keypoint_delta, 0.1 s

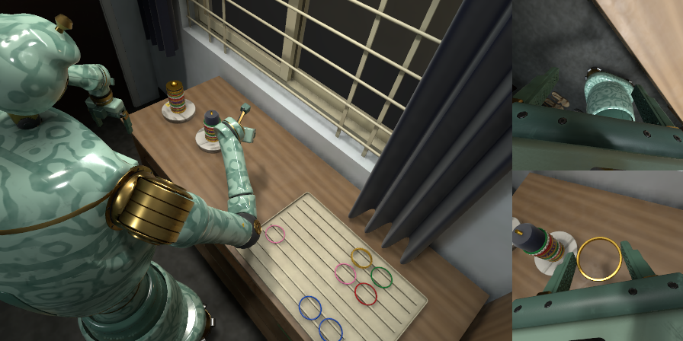R -9 800 811, 19 68 71, 97 0 -25, 67. L -471 814 833, 0 100 1, 97 0 -26, 110. Base. Camera 980, 4 78 62, 100 -5 0

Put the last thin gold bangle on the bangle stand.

R471494536484499494479499514 L500500500500500500500500500
